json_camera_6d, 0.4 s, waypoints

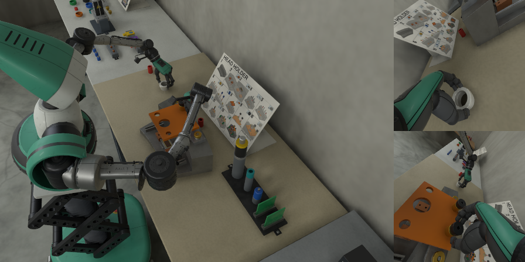R -25 -74 1342, 2 67 74, -29 -70 65, 37, tips 15 21 124, 23 73 125, 6 73 125, -10 40 65, -22 39 59. L -178 -260 1771, 1 67 74, -83 -40 38, 50, tips 15 -15 124, 25 -79 126, 7 -80 125, -10 -43 56, -22 -42 51. Base. Camera 1168, -1 -67 -74
{"right": {"position": [-0.025, -0.074, 1.342], "rotation": [-0.956, 0.229, -0.182, -0.291, -0.702, 0.650], "gripper": 0.037, "thumb": [0.015, 0.021, 0.124], "index": [0.023, 0.073, 0.125], "middle": [0.006, 0.073, 0.125], "ring": [-0.010, 0.040, 0.065], "little": [-0.022, 0.039, 0.059]}, "left": {"position": [-0.178, -0.260, 1.771], "rotation": [-0.552, 0.621, -0.556, -0.834, -0.404, 0.377], "gripper": 0.050, "thumb": [0.015, -0.015, 0.124], "index": [0.025, -0.079, 0.126], "middle": [0.007, -0.080, 0.125], "ring": [-0.010, -0.043, 0.056], "little": [-0.022, -0.042, 0.051]}, "base": [0.000, 0.000, 0.000]}

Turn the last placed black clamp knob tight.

{"right": {"position": [-0.025, -0.075, 1.342], "rotation": [-0.552, 0.622, -0.555, -0.834, -0.400, 0.380], "gripper": 0.028, "thumb": [0.015, 0.027, 0.124], "index": [0.024, 0.071, 0.125], "middle": [0.007, 0.071, 0.125], "ring": [-0.010, 0.040, 0.066], "little": [-0.021, 0.039, 0.060]}, "left": {"position": [-0.178, -0.260, 1.771], "rotation": [-0.552, 0.621, -0.556, -0.834, -0.403, 0.378], "gripper": 0.035, "thumb": [0.018, -0.050, 0.114], "index": [0.022, -0.060, 0.122], "middle": [0.006, -0.062, 0.120], "ring": [-0.010, -0.044, 0.055], "little": [-0.022, -0.042, 0.051]}, "base": [0.000, 0.000, 0.000]}
